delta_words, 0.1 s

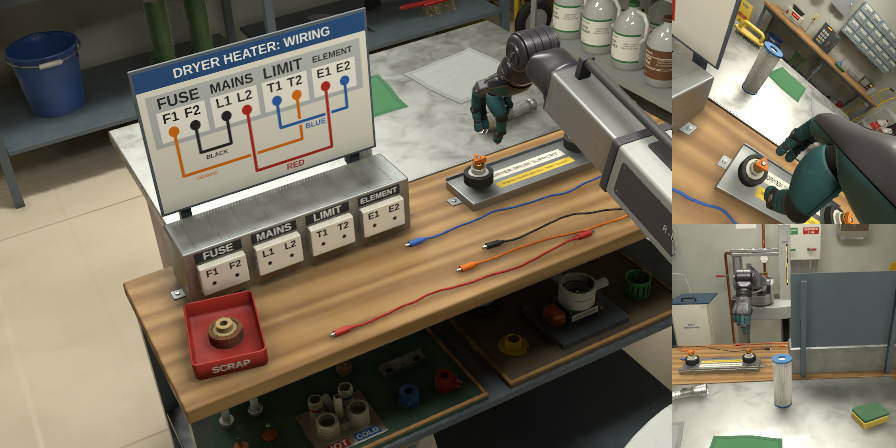R 209 840 1483, -1 100 0, -37 0 93, 40, tips 15 20 122, 24 75 123, 7 76 123, -8 30 74, -18 31 65. Base. Camera 1000, -5 57 82, 100 9 0

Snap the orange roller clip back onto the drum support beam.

R right 14 up 13 near 29 tipaway 0 open 19t500490500i500510500m500510500r500501503l500501503 B500500500
